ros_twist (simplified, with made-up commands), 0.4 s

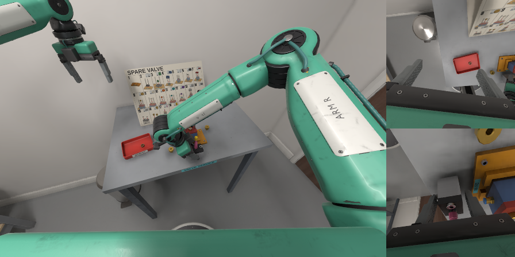R 464 -6 41, 15 -47 -87, 96 30 1, 56. L 625 378 302, 0 0 -100, 0 -100 0, 110. Camera 136 1 528, 69 -1 -72, -1 -100 0

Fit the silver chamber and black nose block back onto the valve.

right_twist: {linear: {x: 0.000, y: 0.000, z: 0.002}, angular: {x: -0.01, y: 0.01, z: 0.00}}
right_gripper: {position: 0.030}
left_twist: {linear: {x: 0.000, y: 0.000, z: 0.000}, angular: {x: 0.00, y: 0.00, z: 0.00}}
left_gripper: {position: 0.110}
